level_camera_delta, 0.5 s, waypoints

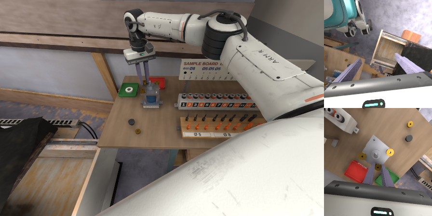R -95 354 484, 0 100 0, -89 0 -47, 23. L -384 144 9, 0 100 0, -89 0 -45, 128. Base. Head -26 50. Camera 489, 0 77 64, 100 0 0

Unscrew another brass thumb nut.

R500498500500499500510 L500500500 B500500500
